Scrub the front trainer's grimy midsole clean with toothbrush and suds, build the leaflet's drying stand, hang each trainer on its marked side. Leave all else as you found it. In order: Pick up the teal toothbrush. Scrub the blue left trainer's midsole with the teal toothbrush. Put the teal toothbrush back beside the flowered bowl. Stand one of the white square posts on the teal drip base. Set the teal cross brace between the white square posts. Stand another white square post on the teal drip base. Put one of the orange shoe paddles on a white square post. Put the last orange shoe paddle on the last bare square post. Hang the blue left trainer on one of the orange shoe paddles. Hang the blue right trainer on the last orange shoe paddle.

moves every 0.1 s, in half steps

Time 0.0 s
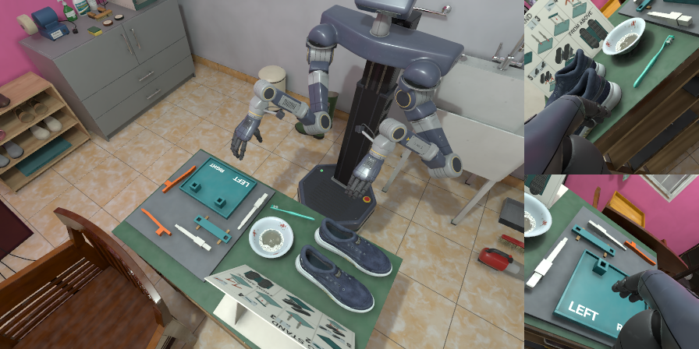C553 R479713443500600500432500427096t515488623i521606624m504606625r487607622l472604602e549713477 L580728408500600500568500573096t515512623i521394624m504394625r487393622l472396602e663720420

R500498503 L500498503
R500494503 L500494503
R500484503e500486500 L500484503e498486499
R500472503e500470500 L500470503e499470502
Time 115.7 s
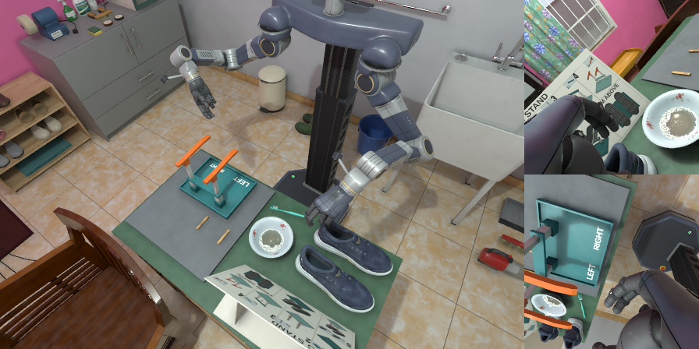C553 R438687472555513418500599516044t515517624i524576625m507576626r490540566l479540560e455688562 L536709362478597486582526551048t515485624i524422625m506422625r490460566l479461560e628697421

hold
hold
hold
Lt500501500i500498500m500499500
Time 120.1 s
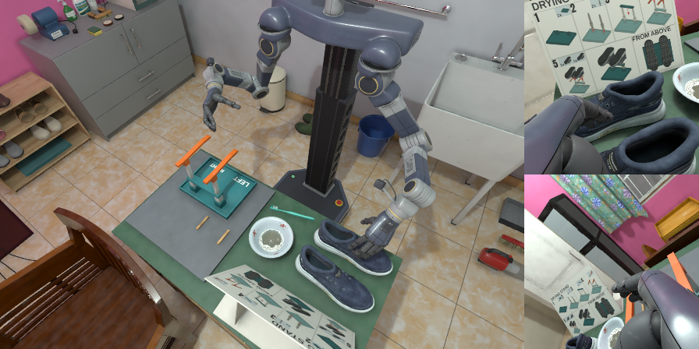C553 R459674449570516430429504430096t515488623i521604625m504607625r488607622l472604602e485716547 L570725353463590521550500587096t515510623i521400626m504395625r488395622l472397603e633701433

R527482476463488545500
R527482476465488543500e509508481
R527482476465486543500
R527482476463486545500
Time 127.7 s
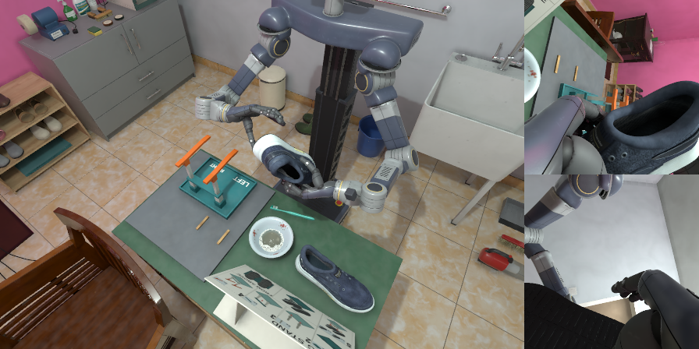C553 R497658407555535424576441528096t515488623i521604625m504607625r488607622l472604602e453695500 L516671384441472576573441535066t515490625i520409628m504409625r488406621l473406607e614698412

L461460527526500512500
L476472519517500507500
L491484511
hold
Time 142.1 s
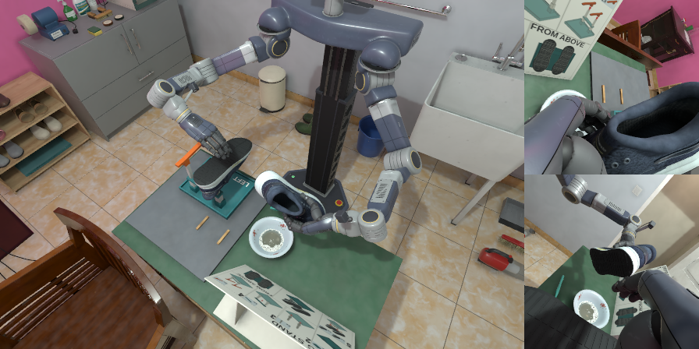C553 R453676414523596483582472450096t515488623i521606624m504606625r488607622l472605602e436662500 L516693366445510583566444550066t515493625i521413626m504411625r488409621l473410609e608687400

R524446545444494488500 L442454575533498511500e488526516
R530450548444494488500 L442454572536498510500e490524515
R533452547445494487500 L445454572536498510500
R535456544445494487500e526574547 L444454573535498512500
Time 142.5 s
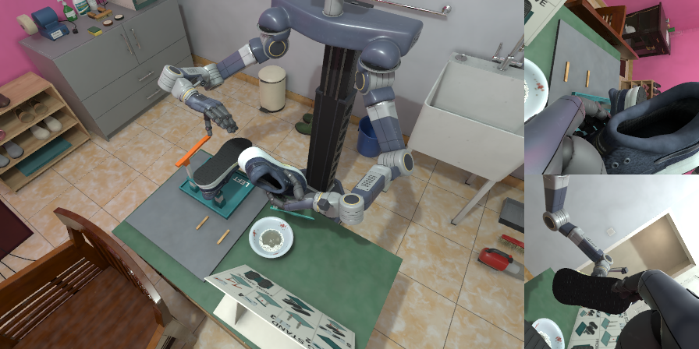C553 R460665423532578446580447471096t515488623i521606624m504606625r488607622l472605602e438678515 L503683382444484581569437535066t515493625i521413626m504411625r488409621l473410609e605694404

R538460541444494488500e535572536 L442452575535496512500
R536466534445492487500e545576521 L442452575536496510500
R537474525445492487500e553574506 L445452574536498510500
R533484511447494488500e556568496 L451454568536498510500
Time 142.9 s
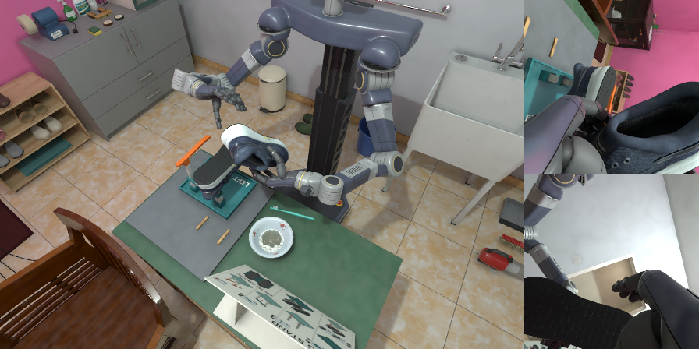C553 R468657428540545421575434501096t515488623i521606624m504606625r488607622l472605602e447694521 L490671398445458572574436519066t515493625i521413626m504411625r488409621l473410609e601701409

R530494499451494489500e555556489 L457460558532498509500
R522500493460496491500 L467468543525498508500
R515502492473498495500 L479476530516498506500t501463493i500519498r500506501l499502501
R510502495484498497500 L491484516510500504500
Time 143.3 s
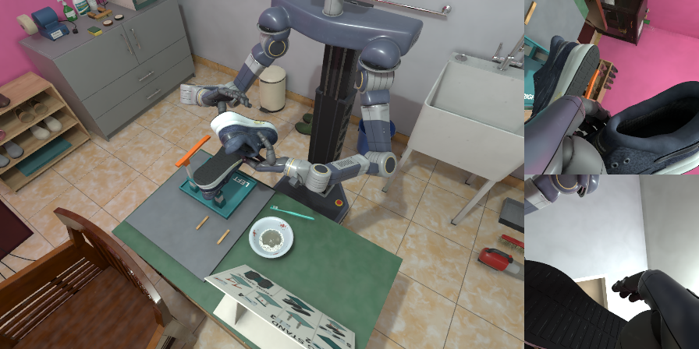C553 R472656426544521413571433520096t515488623i521606624m504606625r488607622l472605602e457704518 L484664406446444563577437510066t515493624i521413626m504411625r487408621l472410609e597705413

R505502497
R503500500 L503498503
hold
hold
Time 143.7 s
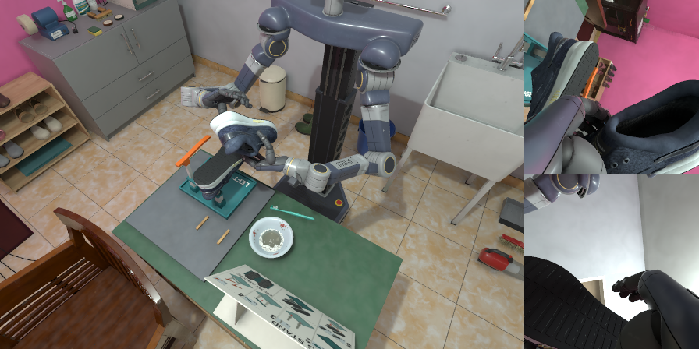C553 R472656426544519413571433521096t515488623i521606624m504606625r488607622l472605602e458705518 L484664406446443563577437509066t515493624i521413625m504411625r487408622l472410609e596705413

hold
hold
R503500503 Lt502464494r500505500
hold
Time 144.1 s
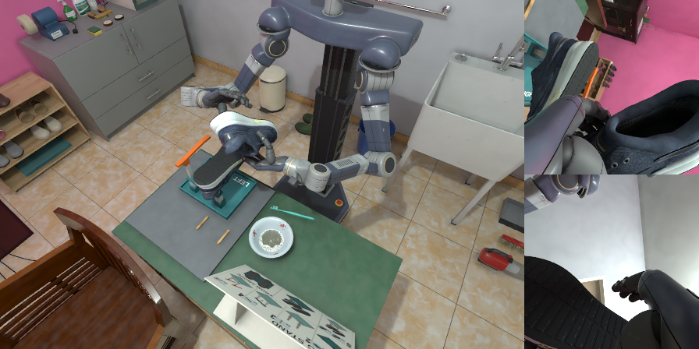C553 R472656426544519413571433521096t515488623i521606624m504606625r488607622l472605602e458705518 L484664406446443563577437509066t515493625i521413625m504411625r487408622l472410609e596705413

hold
hold
R509500489501498498500
R515500476505498497500
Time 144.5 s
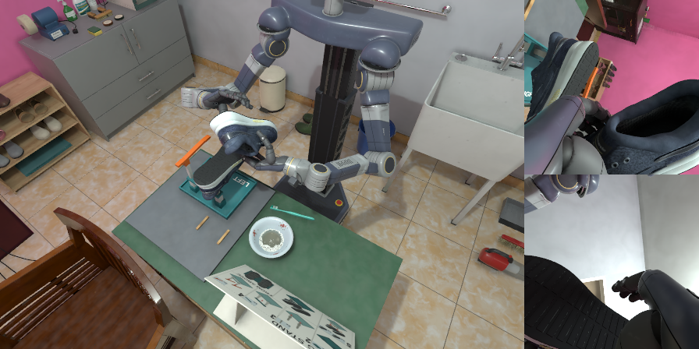C553 R474656424545520413570432521096t515488623i521606624m504606625r488607622l472605602e458705517 L484664406446443563577437509066t516493625i521413625m504411625r487409622l472410609e596705413

R518502470
R518504473503500500500
R513502485
hold
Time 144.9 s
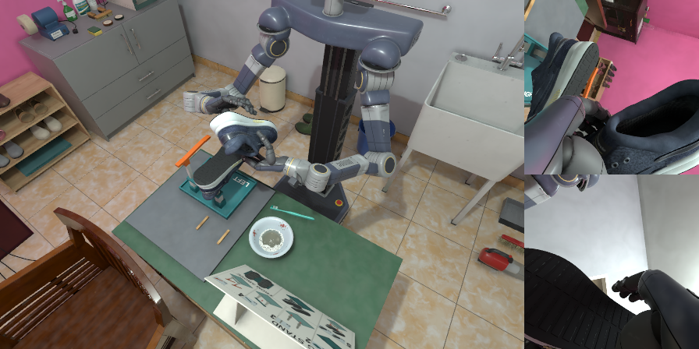C553 R476657419546522414570431520096t515488623i521606624m504606625r488607622l472605602e458704514 L484664406446443563577437509066t516493625i521413625m504411625r487409622l472410609e596705413

R500498503
hold
R502498501t500510502i500496501m500496500r500496500l500497502
R507500492t500511502i500495501m500495500r500495500l500496502
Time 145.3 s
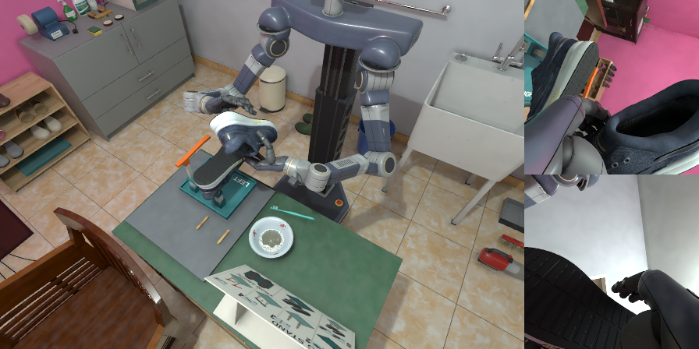C553 R476657419546521414570431520096t515492624i521602625m504604625r488604622l472604603e458704514 L484664406446443563577437509066t516493625i521413625m504411625r487409622l472410609e596705413

R512502484i500495501r500495500
R512502489t500501500i500501499m500495500r499495500l500498501
R508502497i500504499m500495500r499495500l499500500
Rm500495500r500495500
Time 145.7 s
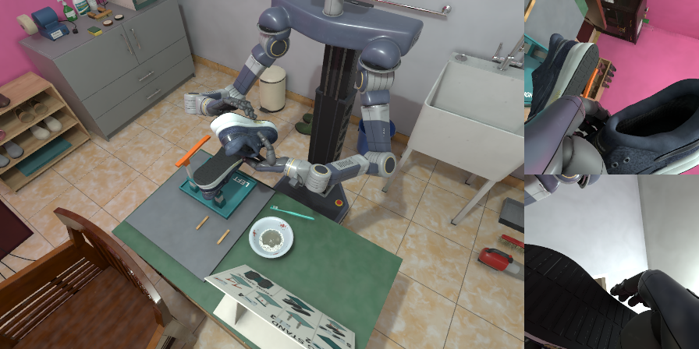C553 R477657417546521414570431520091t515493624i521601626m504598625r487598622l472601604e458703512 L484664406446443562577437509066t516493625i521413625m504411625r487409622l472411609e597705414

Rm500495500r500495500
Rm500499500r500495500
Rt501517502i500494501m500497500r500498500l500495503
Rt501532501i500487503m500494500
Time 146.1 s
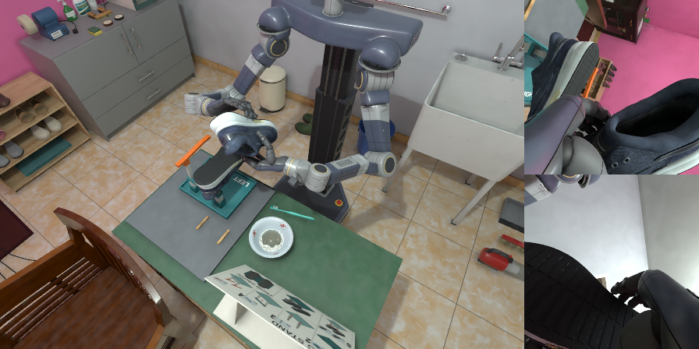C553 R477658416546522414570431520088t515495624i521600626m504597625r487596621l472599605e458703512 L484664406446443563577437509066t516493625i521413625m504411625r487409622l472411609e596705413

Rt502543499i500481504m500490500r500498501
Ri500484503m500489500r501493501 Lt499472496i500515499m501509499l501501500
Rt502540498i499482503m500487500l501499501 L500500503t500490500i500505500m500503500r500501500l500501500
Ri499481503r501493501 Lt500501500i500499500m500499500r500499500l500499500
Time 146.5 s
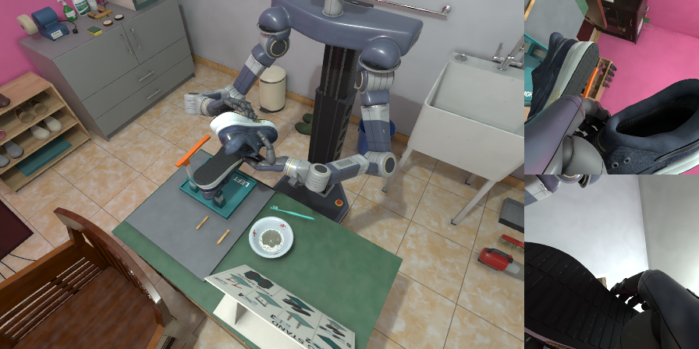C553 R477658416545522414570432520086t515497624i521600626m504597625r488597622l472595607e458703512 L484664406447443563577437509068t516495624i521413625m504411625r487409622l472411609e596705413

L500500503t500502500i500498500m500498500r500497500
L502500501t500502500i500496500m500496500r500496500l499496499
L503500500t500503500i500496500m500495500r500495500l499496498
L503502500t500512499i500489500m500488500r500491500l500490496
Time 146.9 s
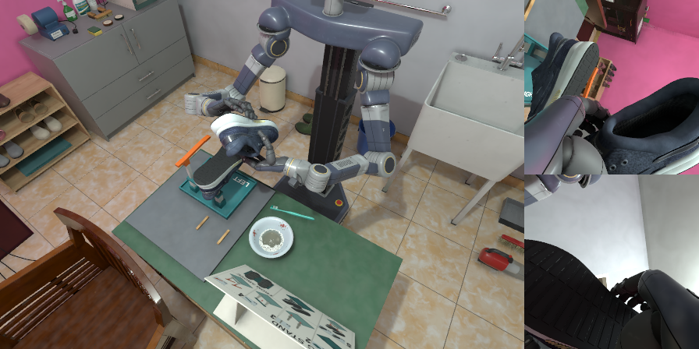C553 R478658416546522414570431520086t517497625i521600626m504596626r488596622l473593608e458703512 L484665406447443563577437509076t516498624i521408625m504406625r487404622l471408608e596705413

Rt499540497r500495500 L504502501t499516498i500489500m500486500r500489500l501492496
L506502500t499512499i500493500m500490500r500491500
L512508492i500495499m500496500r500496500l500493497
R500498506 L519516482
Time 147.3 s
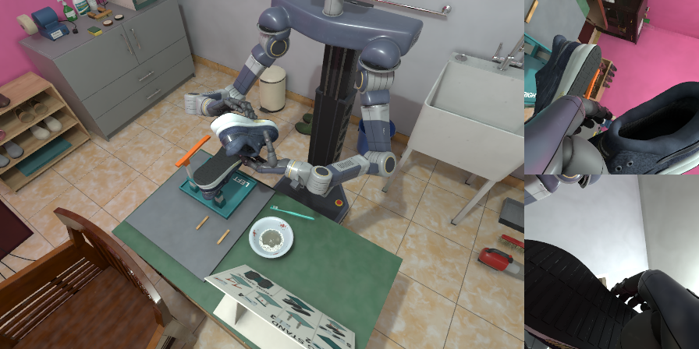C553 R478658416546522414570431520086t516497624i520600626m504596626r487596622l473593608e458703512 L486666404446443562577437509096t515512623i521397625m504394625r487394622l473399604e597706414

R496502520506506505500 L527524473t500499500i500497499
R488508540514510512500t498540497i500482503r501494500e488498538 L532530467
R482508566521516518500e484496558 L536532465
R477508589528520522500e486494570 L537532464
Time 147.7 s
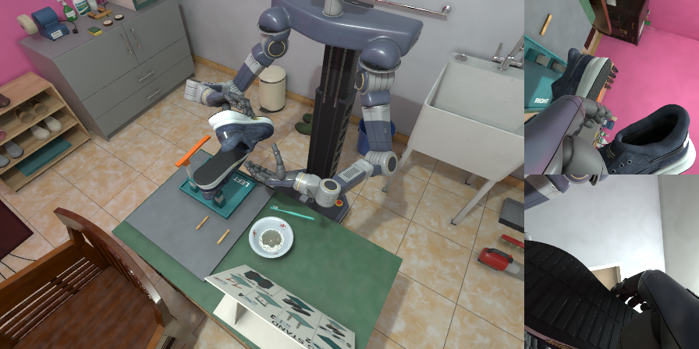C553 R474660427534537414578438504086t516497624i521600626m504597626r488596621l473594608e456704520 L492673396446443562577437509096t515511623i521395624m504394625r487394622l472397603e599707416

R478508601530520524500e489490573 L547524456
R478508603530520524500e490486571 L559510448
R480512602530520524500t497540497m501487499r500493501e493484568 L569490443
R480518599529518525500e497484567 L574474443
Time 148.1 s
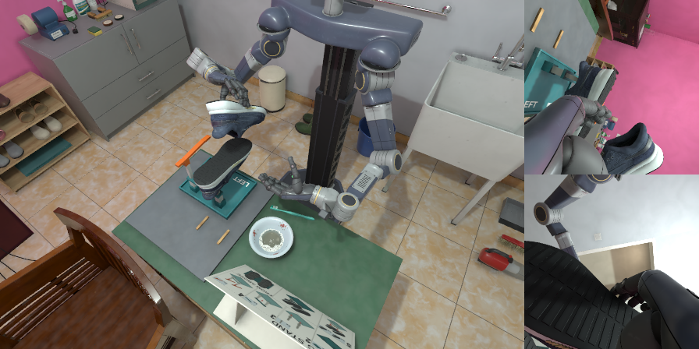C553 R468664450512560421586455478086t515497624i521600626m504597626r487597621l473594608e455702537 L505674384446443562577437509096t515511623i521395624m504394625r487394622l472397603e603705415

R479526596529518525500e504484565 L573466447
R479534593530520524500e508486563 L566466452
R474544587533522526500e512488559 L551474463
R470554577533522526500e520494550 L537482474
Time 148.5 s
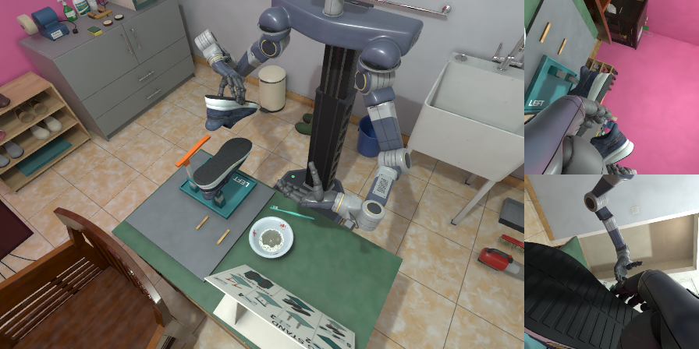C553 R462674470486577438587480456086t514497624i521600626m504597625r487597622l473594608e458699551 L518668374446443563577437509096t515511623i521395624m504394625r487394622l472397603e608699410

R462564555522514517500e535514530 L520490486
R458566530510506506500e542530510
R462548504503502503500t500539498r501493501
R474526488
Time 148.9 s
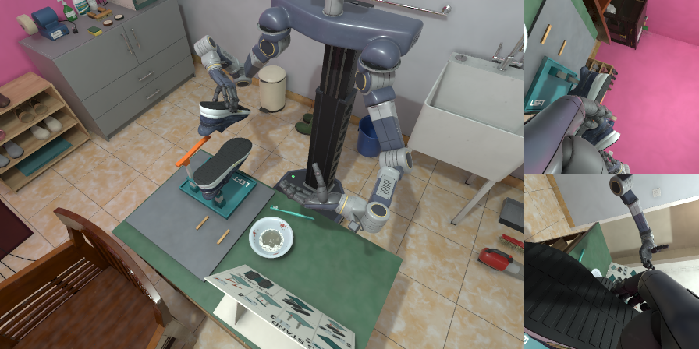C553 R453686475479580444586488450086t514497624i521600626m504597625r488597622l473594608e466704555 L520667373446443563577437509096t515511623i521395624m504394625r487394622l472397603e608698409

R486510488502500501500
hold
hold
hold
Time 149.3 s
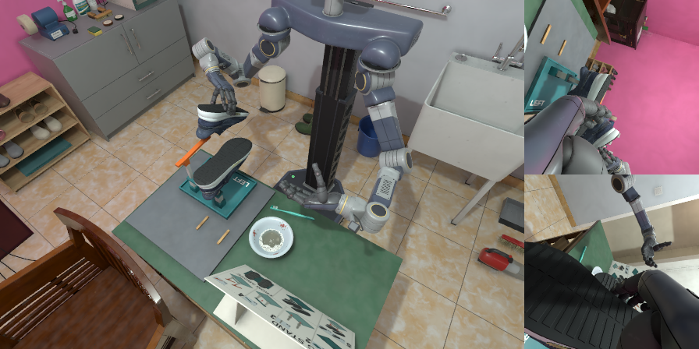C553 R452687474479581445586489450086t514497624i521600626m505597625r488597622l473594608e465704554 L520667373447443563577437509096t515511623i521395624m504394625r487394622l472397603e608698409

hold
hold
R502496501 L502500501
L502500501
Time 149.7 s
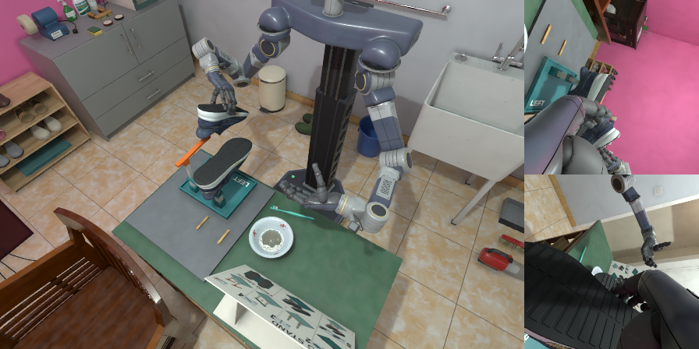C553 R452687474479581445586489450086t514497624i521600626m505597625r488597622l473594608e465704554 L520667373447443563577437509096t515511623i521395624m504394625r487394622l472397603e608698409

R502496501t501539498r500494501 L502500501
hold
hold
hold
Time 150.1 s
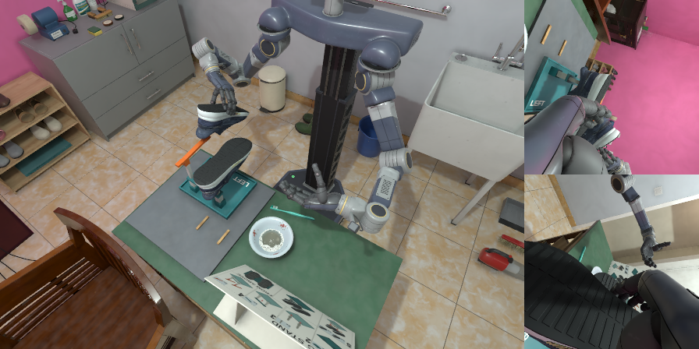C553 R452687473479581445586489450086t515497624i521600626m505597625r488597622l473594608e465703554 L520668373447443563577437509096t515511623i521395624m504394625r487394622l472397603e608698409

R491502486
R480508469
R472510459499500502500
R467510453
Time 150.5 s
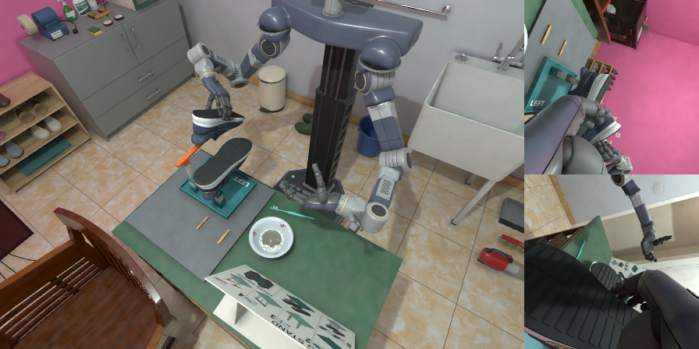C553 R446689466479581445586489450086t515497624i521600626m505597625r488597622l473594608e462702551 L520668373446443563577437509096t515511623i521395624m504394625r487394622l472397603e608698409

R466510451497500500500e470484479
R466506451
R466498451500500500500
R467492450503500500500
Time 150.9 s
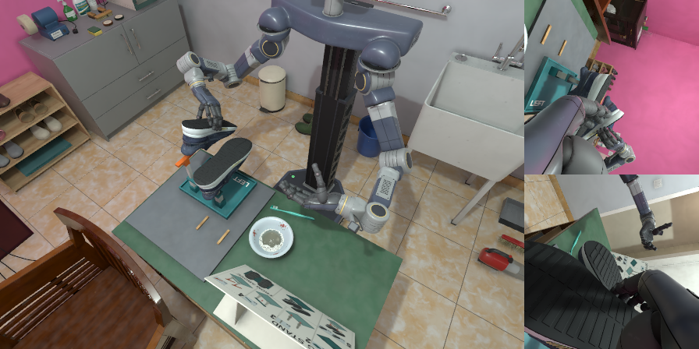C553 R438690454479581445586488451086t515497624i521600626m505597625r488597622l473594608e454698545 L520668373446443563577437509096t515511623i521395624m504394625r487394622l472397603e608698409

R468490451505500497500
R469490454507500495500
R472488459508500494500
R477488466511500494500e465456467
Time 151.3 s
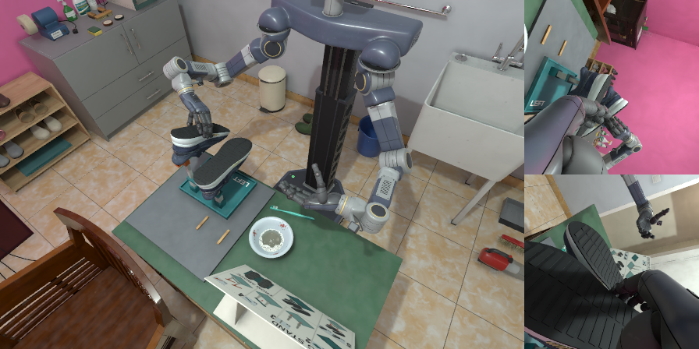C553 R431689444484585450586487450086t515497624i521600626m505597625r488597622l473594608e445691537 L519668372446443563577437509096t515511623i521395624m504394625r487394622l472397603e608698409

R483492474512500492500
R486496480512500492500
R490498484514500491500
R492500488514502491500
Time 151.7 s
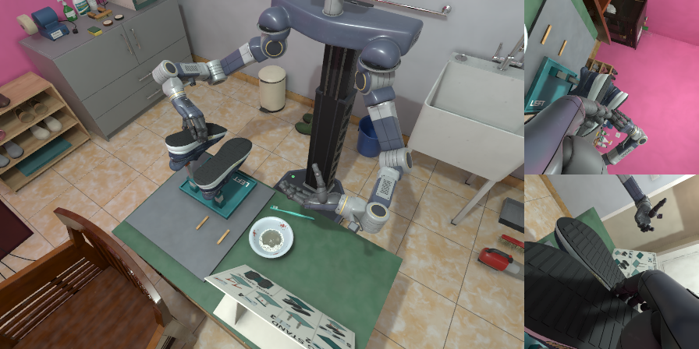C553 R428689440490591460585486449086t515497624i521600626m505597625r488597622l473594608e440683530 L520668373446443563577437509096t515511623i521395624m504394625r487394622l472397603e608698409

R492502488512502492500
R494504489512500492500
R492508491514500491500
R492512491514500491500
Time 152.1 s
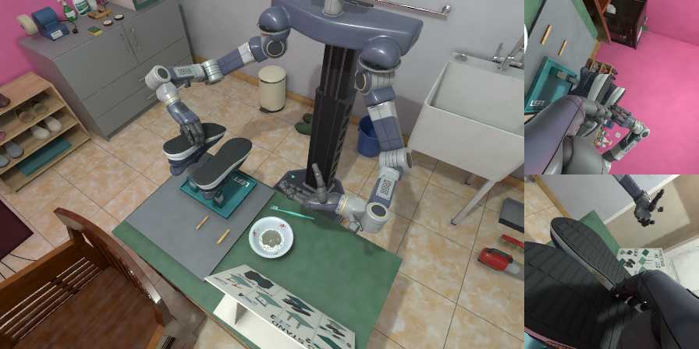C553 R426691437497595469583486447086t515497624i521600626m505597625r488597622l473594608e437678525 L520668373447443563577437509096t515511623i521395624m504394625r487394622l472397603e608698409

R495516490514500491500
R497518492514500491500
R497520495512500492500
R497518495511500494500
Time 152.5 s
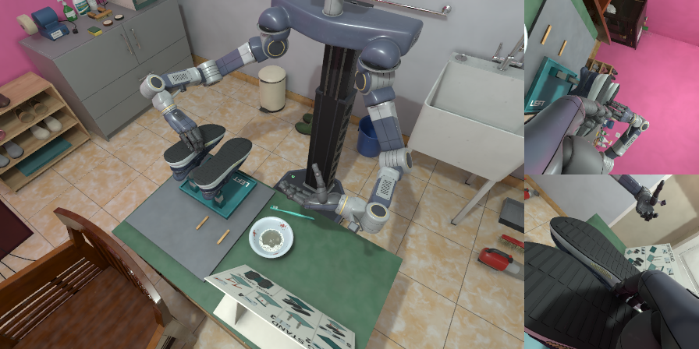C553 R425696436504598479583485445086t515497624i521600626m505597625r488597622l473594608e437676519 L520668372446443563577437509096t515511623i521395624m504394625r487394622l472397603e608698409

R497520497510500495500
R498520499505500497500
R502512501504500498500
hold
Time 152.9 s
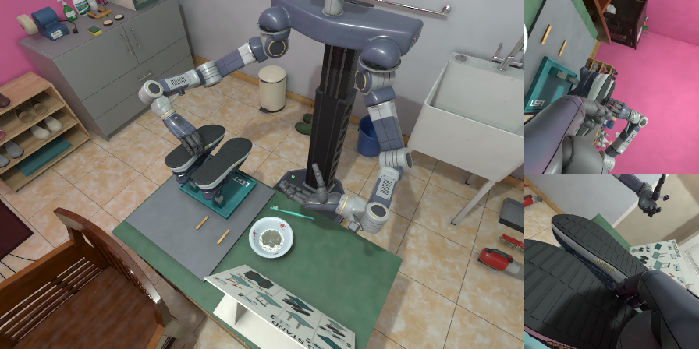C553 R425699435506598483582486445086t515497624i521600626m505597625r488597622l473594608e437675516 L520667373447443563577437509096t515511623i521395624m504394625r487394622l472397603e608698409

R502500501500500500500
hold
hold
hold
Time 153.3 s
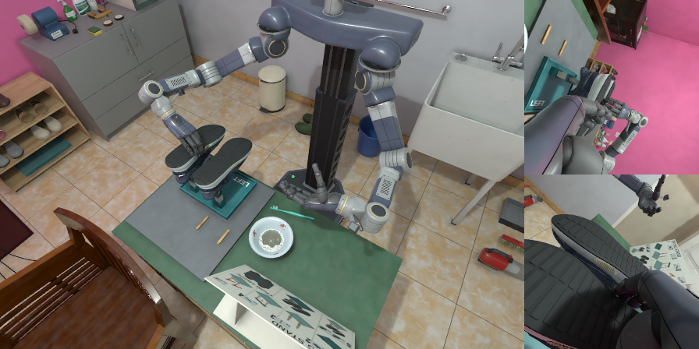C553 R425699435506598483582485445086t515497624i521600626m505597625r488597622l473594608e437675516 L520668373447443563577437509096t515511623i521395624m504394625r487394622l472397603e608698409

hold
Rt501531500i499485503m500489500r500496500
R502498501t500512501i500494501m500496500r500498500l500501500
Rt500499500i500501500m500501500r500501500
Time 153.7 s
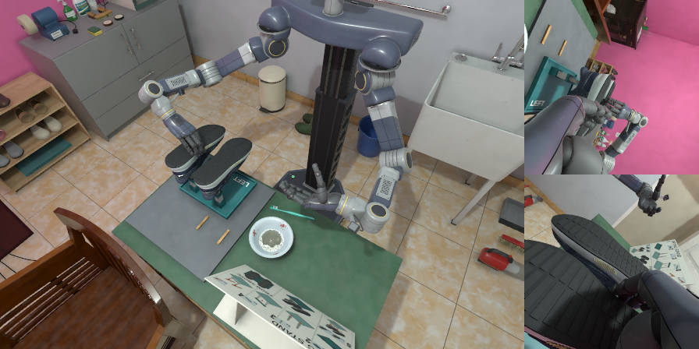C553 R425699435506598484582485445088t515496624i521601626m504597626r487597622l473594607e437675516 L520668373447443563577437509096t515511623i521395624m504394625r487394622l472397603e608698409

R500496503t500498500i500501500m500502500r500502500l500502499
Rt500498500i500502499m500504500r500504500l500503499
R500496503t500498500m500505500r500505500l500504498
R502494504t500494499i500502499m500507500r500506500l499509495
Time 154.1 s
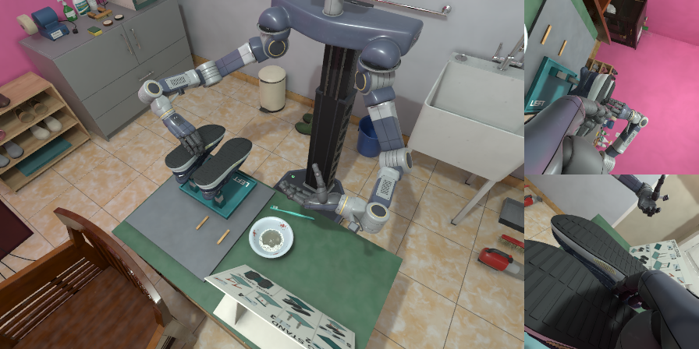C553 R424699435506598483582485445095t515492624i521602625m504602626r487602622l473597606e437675516 L520668373447443563577437509096t515511623i521395624m504394625r487394622l472397603e608698409

R502492504i500503499r500506500
R502482504l499506497e493486502
R500470506i500502500l499505498
R498456509
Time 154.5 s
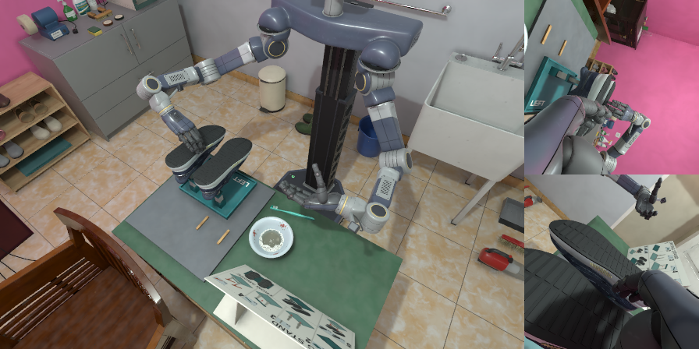C553 R424694436506598483582485445096t515488623i521606624m504606626r487607622l472603603e435673517 L520668373447443563577437509096t515511623i521395624m504394625r487394622l472397603e608699409

R498446511498504499500
R497444519498522499500
R498448527498540496500
R496454541497550495500e504516565
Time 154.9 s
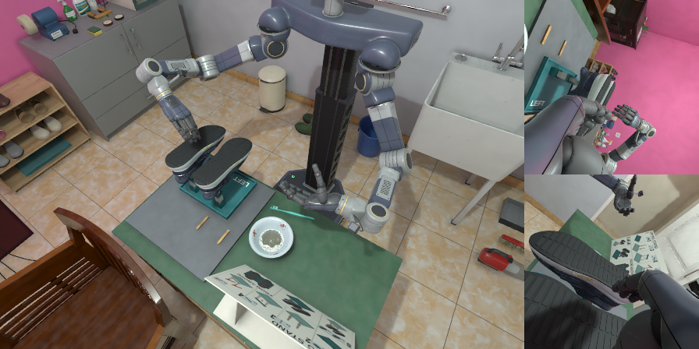C553 R423682440504598481569483429096t515488623i521606624m504606626r487607622l472605602e434671522 L520668372447443563577437509096t515511623i521395624m504394625r487394622l472397603e608698409

R492460552495554493500e509520575
R491464562495554493500e513522576
R490470569497554492500e520524574
R489472573497554492500e526522573
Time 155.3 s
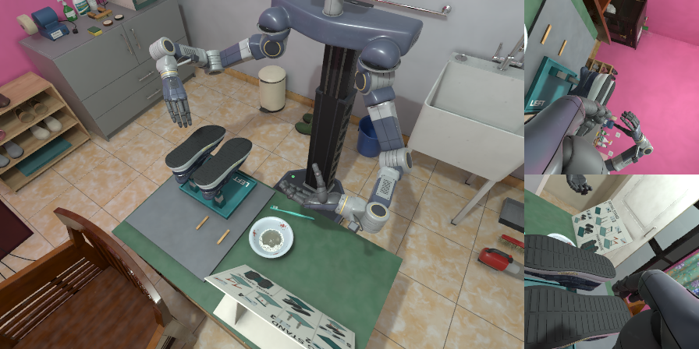C553 R421675454501597477533478408096t515488623i521606624m504606626r487607622l472605602e438676539 L520667373447443563577437509096t515511623i521395624m504394625r487394622l472397603e608698409

R488476577497554495500e529520570
R488476580497554495500e531518567
R488476580498552493500e531512562
R489478573498548493500e529508552
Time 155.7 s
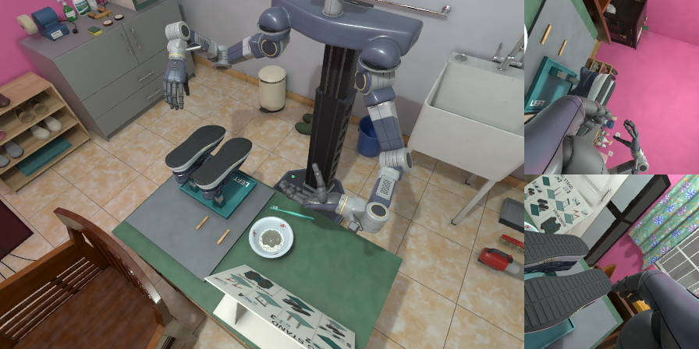C553 R418670471495597475493475403096t515488623i521606624m504606626r487607622l472605602e445681555 L520668373447443563577437509096t515511623i521395624m504394625r487394622l472397603e608698409

R491478564497544495500e526504544
R494480546498534496500
R496488529500522497500
R499494513501512498500
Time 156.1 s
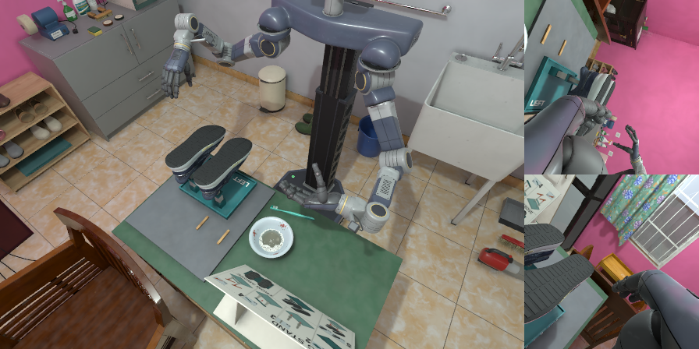C553 R416666480492597475470474408096t515488623i521606624m504606626r487607622l472605602e450681562 L520667373447443563577437509096t515511623i521395624m504394625r487394622l472397603e608698409

hold
R502498501
hold
hold
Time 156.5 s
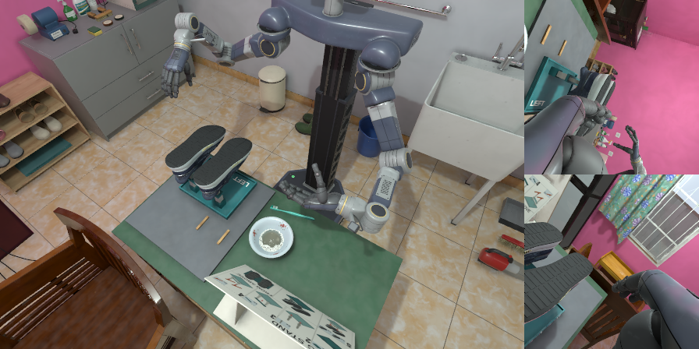C553 R416666480492597476469475408096t515488623i521606624m504606626r487607622l472605602e450681562 L520668373447443563577437509096t515511623i521395624m504394625r487394622l472397603e608698409

hold
hold
hold
hold
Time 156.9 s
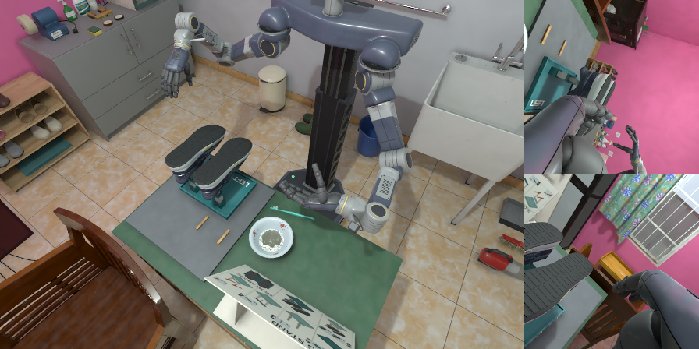C553 R416666480492597476469475408096t515488623i521606624m504606626r487607622l472605602e450681562 L520668373447443563577437509096t515511623i521395624m504394625r487394622l472397603e608698409

hold
hold
hold
hold
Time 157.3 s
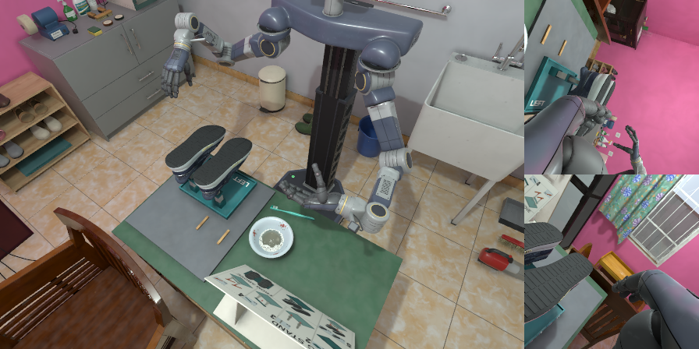C553 R416666480492597476469475408096t515488623i521606624m504606626r487607622l472605602e450681562 L520668373447443563577437509096t515511623i521395624m504394625r487394622l472397603e608698409

hold
hold
hold
hold
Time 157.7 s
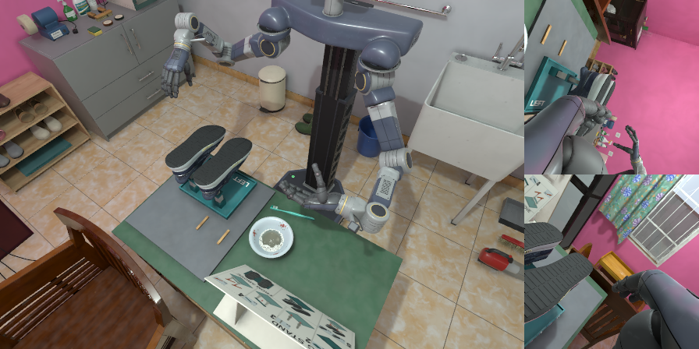C553 R416666480492597476469475408096t515488623i521606624m504606626r487607622l472605602e450681562 L520668373447443563577437509096t515511623i521395624m504394625r487394622l472397603e608698409

hold
hold
hold
hold
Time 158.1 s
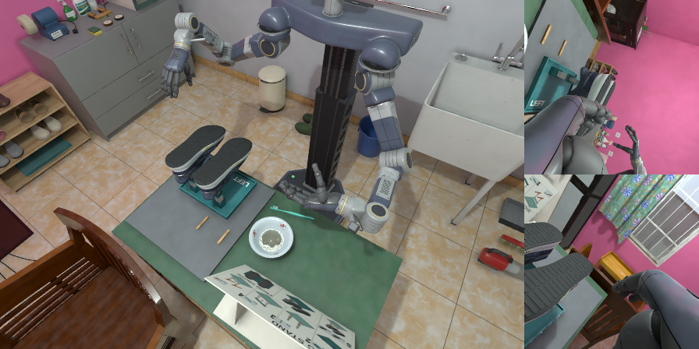C553 R416666480492597476469475408096t515488623i521606624m504606626r487607622l472605602e450681562 L520668373447443563577437509096t515511623i521395624m504394625r487394622l472397603e608698409

hold
hold
hold
hold
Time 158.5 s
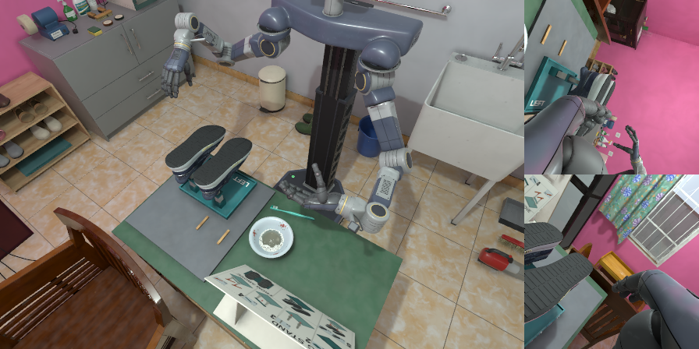C553 R416666480492597476469475408096t515488623i521606624m504606626r487607622l472605602e450681562 L520668373447443563577437509096t515511623i521395624m504394625r487394622l472397603e608698409

hold
hold
hold
hold
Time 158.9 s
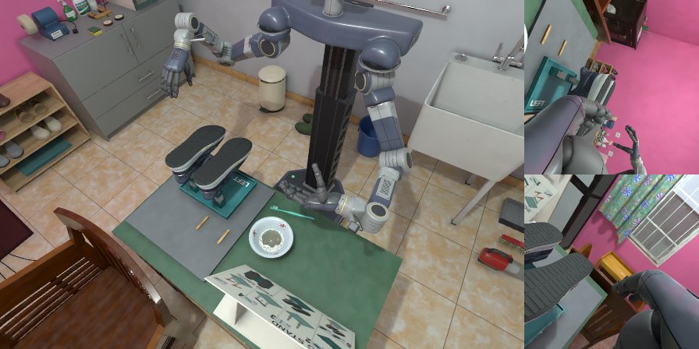C553 R416666480492597476469475408096t515488623i521606624m504606626r487607622l472605602e450681562 L520668373447443563577437509096t515511623i521395624m504394625r487394622l472397603e608698409

hold
hold
hold
hold
